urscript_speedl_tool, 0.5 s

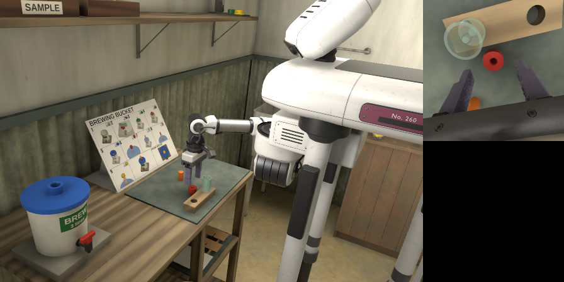R -21 640 1122, 0 100 -1, -49 -1 -87, 58. Base. Camera 722, 3 39 92, 100 -8 0

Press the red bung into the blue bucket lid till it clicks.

speedl(in_tool([-0.001, -0.003, 0.073, 0.01, -0.01, -0.02]), a=5)
rq_move(213)
set_base([0.000, 0.000, 0.000])
